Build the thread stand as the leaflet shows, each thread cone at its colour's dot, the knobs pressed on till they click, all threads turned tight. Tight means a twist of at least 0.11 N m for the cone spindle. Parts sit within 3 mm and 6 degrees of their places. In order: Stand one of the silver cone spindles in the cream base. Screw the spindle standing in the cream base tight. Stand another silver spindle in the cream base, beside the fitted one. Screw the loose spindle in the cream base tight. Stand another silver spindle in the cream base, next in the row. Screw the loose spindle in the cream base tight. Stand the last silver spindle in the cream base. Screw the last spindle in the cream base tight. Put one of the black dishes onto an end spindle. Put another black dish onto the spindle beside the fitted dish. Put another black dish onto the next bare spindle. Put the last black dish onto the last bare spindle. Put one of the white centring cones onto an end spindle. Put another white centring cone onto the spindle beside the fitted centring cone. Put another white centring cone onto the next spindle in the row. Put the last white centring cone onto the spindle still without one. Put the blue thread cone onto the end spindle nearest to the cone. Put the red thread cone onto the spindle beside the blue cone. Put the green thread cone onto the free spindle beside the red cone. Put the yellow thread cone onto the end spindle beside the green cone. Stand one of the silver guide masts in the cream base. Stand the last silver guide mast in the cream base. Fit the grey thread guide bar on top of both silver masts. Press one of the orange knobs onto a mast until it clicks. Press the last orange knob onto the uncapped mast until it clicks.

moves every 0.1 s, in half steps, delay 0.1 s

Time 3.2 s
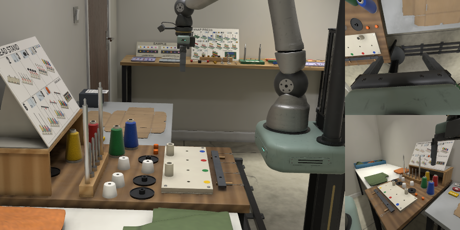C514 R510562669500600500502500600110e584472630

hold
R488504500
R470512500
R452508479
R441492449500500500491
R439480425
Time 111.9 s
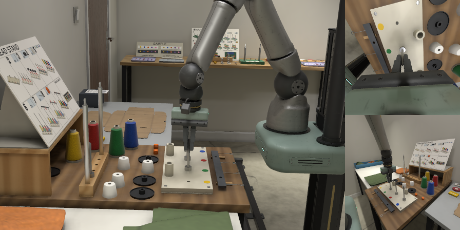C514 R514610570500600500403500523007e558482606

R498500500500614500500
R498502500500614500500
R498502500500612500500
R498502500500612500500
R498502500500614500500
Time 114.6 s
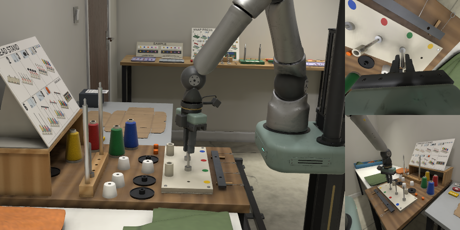C514 R513612569496600497556500417014e572484579

R500516502484412512500
R500514500484408510500
R500512500482408508500
R500512500482406504500
R500512500482406500500
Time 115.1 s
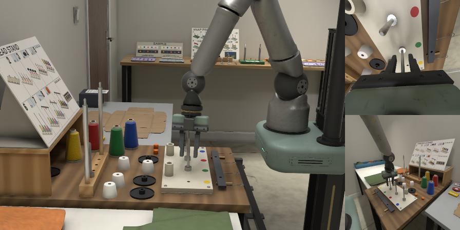C514 R513616570498597478599500488032e562482596

R500514498484406496500
R500514500486404494500
R500514500488402494500
R500516500494402496500
R500518500498402498500
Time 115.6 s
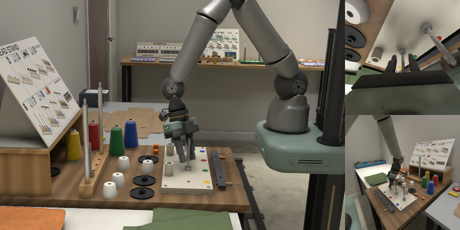C514 R513620570526594476569500573032e546489605

R500518500500408500500
R500518502500420500500
R502518500500446500500
R500518500502474500500
R500510500502490500500
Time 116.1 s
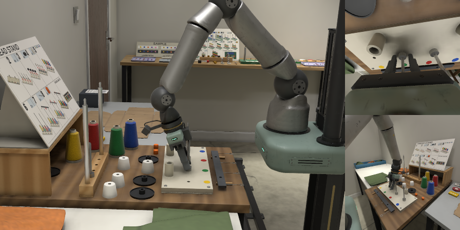C514 R514625570536593498505500600032e539497599

R500502500500498500482
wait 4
R500500500500500500492
hold
hold
R500500500500516500500
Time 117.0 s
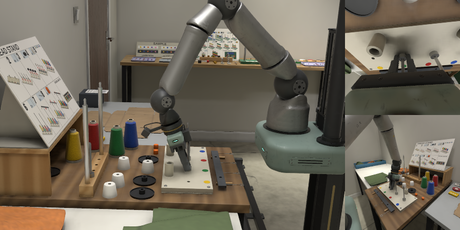C514 R513626570536593499502500600021e538498598

R500500500500534500500
R500500500500540500500
R500500500500540500500
R500500500500538500500
R500500500500538500500
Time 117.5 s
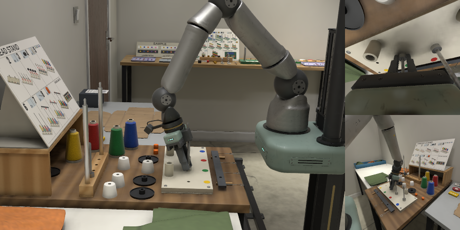C514 R513626570534593488532500595021e539497600

R500500500500532500500
R500500500500522500500
R500500500500514500500
R500500500500510500500
hold
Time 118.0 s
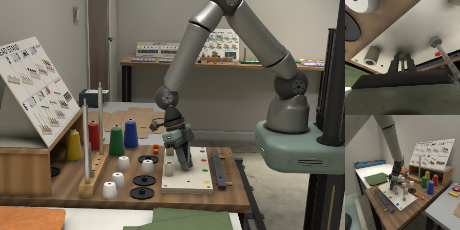C514 R514626570531593481552500585021e540495602

hold
R500500500502500500513
hold
R500500500500502500500
hold
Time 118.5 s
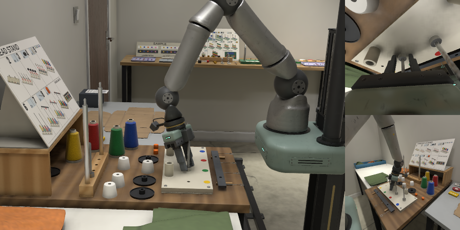C514 R514626570530593481553500585034e540495602

hold
hold
R500478500
R500452500
R500430500
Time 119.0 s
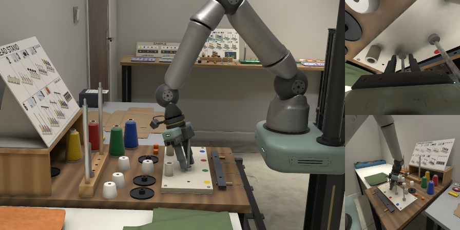C514 R513622570530593481554500584034e541494603

R500418500
R498410500500502500500
R496406500502508502500
R490404496504518504500
R480404492504528504500
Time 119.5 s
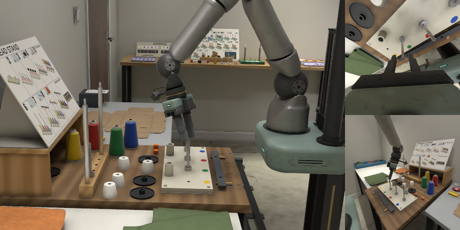C514 R513598569528594480558500582034e556483606

R460412485506536506500
R444422479508542506496
R428438471508546506500
R414456469510550506500
R404478467512552506500
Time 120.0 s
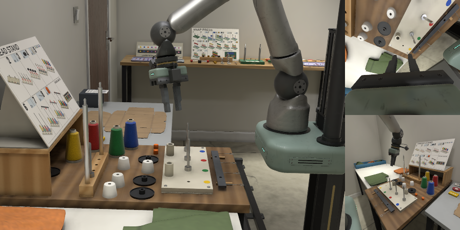C514 R498577564514597479585500553030e566478606

R403494465512554506497
R403506465512556506500
R402516467512554504500
R404526467512552502500
R406532467514552500500
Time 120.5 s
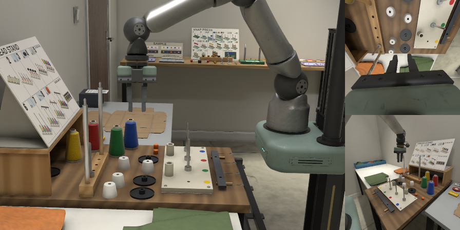C514 R471577554501599487600499504027e552488594

R410538467512550500500
R412544469510546500500
R414548471510540498500
R422550473508532498500
R444544481504522500500
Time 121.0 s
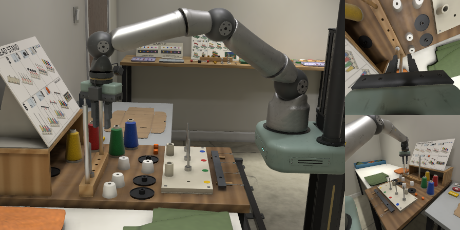C514 R447588546500600498592500462027e533513580

R466534489502514500500
R484516494
R496506498500502500500
hold
R500500500
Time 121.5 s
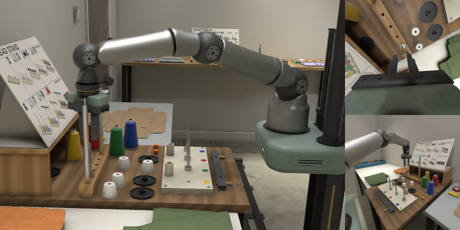C514 R441594544500600500588500453027e524531577

hold
hold
R500516500
R500532500
R500540498
R500540498
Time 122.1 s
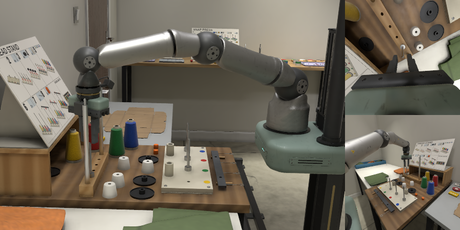C514 R440597544500600500588500453027e524531577

R500538500
R498528500
R500516500
hold
hold
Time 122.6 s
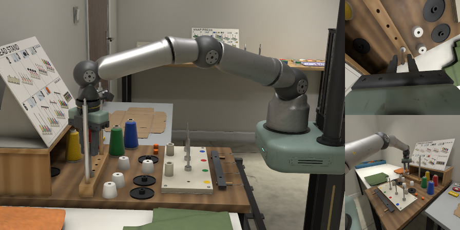C514 R440606543500600500588500453027e524534576

hold
R500500500500500500473
hold
hold
hold
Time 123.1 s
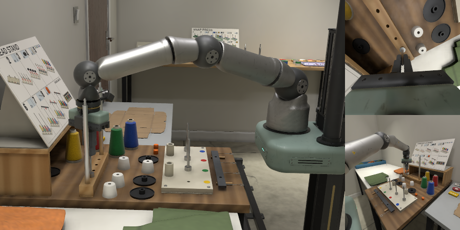C514 R440606543500600500588500453007e524533576

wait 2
R500478500
R504454500
R528438502
R556436503500496500500
R576448505500480500500
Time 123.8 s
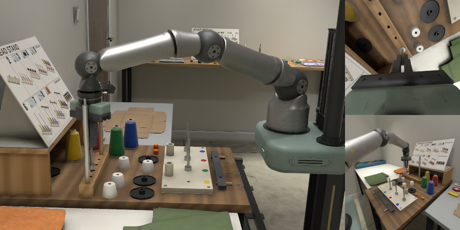C514 R443598543500600500588500453007e527527577

R584470505500460500500
R572488505500432500500
R556496503502410498500
R542500505502402498500
R538500503500400498500
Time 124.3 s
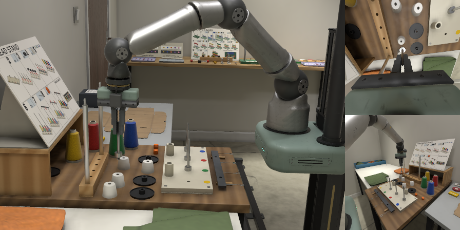C514 R461590544499600500600501493007e541503580

R536500501500400500500
R534502503500400500500
R534502503500400498500
R530502502500400498500
R530504502500400500500
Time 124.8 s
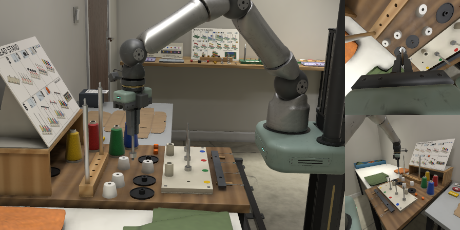C514 R472590545500600500555500583007e544496587

R530504500500400500500
R530502500500400500500
R528504502500400498500
R528504502500400500500
R526504502500400500500
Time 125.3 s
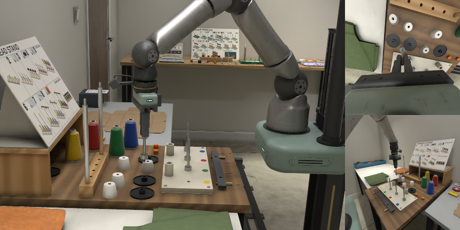C514 R481592546500600500462500593007e545493594

R528504502500400500500
R528504502500400500500
R528504500500400500500
R528506500500400500500
R528506502500400500500
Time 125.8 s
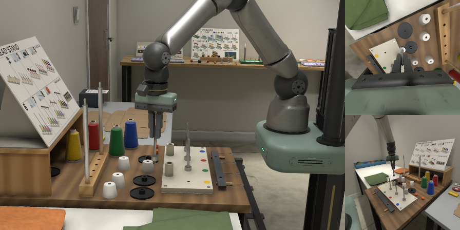C514 R488593546500600500402500521007e546491601

R528506502500400500500
R528506500500400500500
R528508500500400500500
R530508502500400500500
R532508502500400500500e488508530
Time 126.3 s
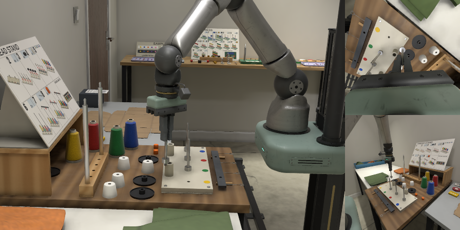C514 R496595546500600500421500439007e544490608

R532510502500400500500
R532512502500400500500
R536512503500400500500
R538514503500400500500
R538520503500404500500
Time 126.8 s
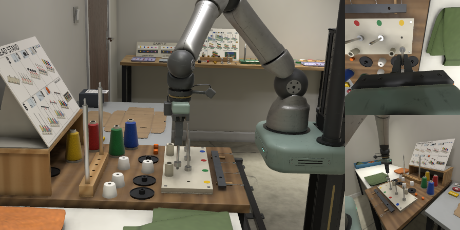C514 R506598547499600500516500401007e541492616

R536526501500414500500
R524530500500444498500
R510532500500476498500
R502522500500492500500
hold
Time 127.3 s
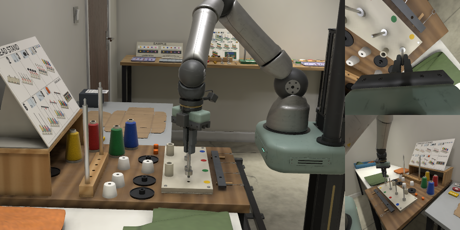C514 R513605548500600500572499430007e536497620

hold
hold
hold
R500502500
R500506500
R500508500
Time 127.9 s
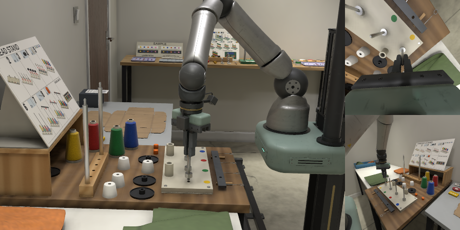C514 R513606548500600500572500431007e536497620

R500506500
R500506500
R500506500
R500508500
R500508500
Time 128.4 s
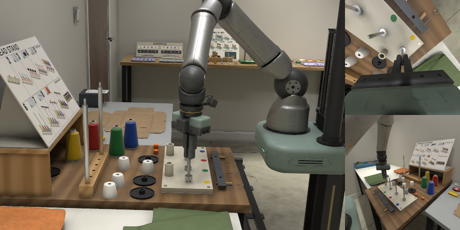C514 R513608548500600500572500431007e535498619

R500506500
R500500500
hold
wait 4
R500500500500548500500
R500500500500598500500
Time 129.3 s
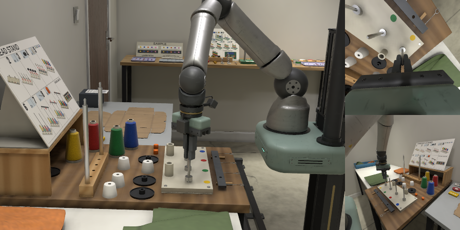C514 R513609547500600500568500427007e535498619

R500500500500612500500
R500500500500612500500
R500500500502614500500
R500500500502614500500
R500500500500612500500
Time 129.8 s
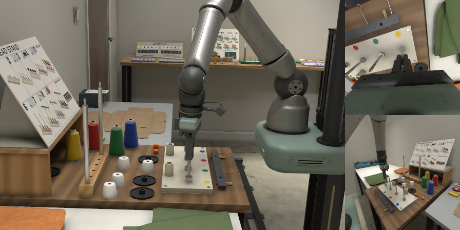C514 R513609548500600500468500405007e543492610

R500500500500612500500
R500500500502614500500
R500500500500614500500
R500500500500612500500
R500500500500612500500
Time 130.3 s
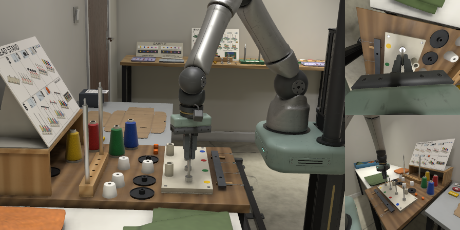C514 R513609548500600500401500485007e550487601

R500500500500614500500
R500500500500614500500
R500500500500612500500
R500500500500612500500
R500500500500614500500
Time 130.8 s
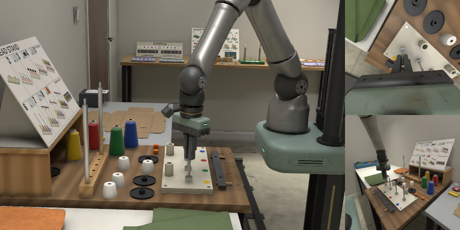C514 R513609548500600500441500581007e556486594

R500500500500614500500
R498500500500612500500
R498500500500612500500
R500500500500614500500
R500500500500614500500
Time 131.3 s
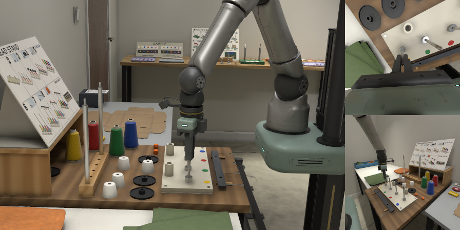C514 R513609548500600500545500589007e562485586

R500500500500612500500
R500500500500612500500
R500500500500612500500
R500500500500614500500
R500500500500614500500
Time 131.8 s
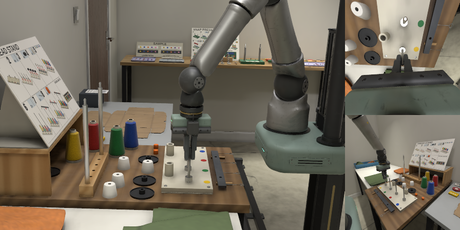C514 R513609547500600500600500501007e568486579

R500500500500612500500
R500500500500612500500
R500500502500606500510e527512462
R500500500500566500508
hold
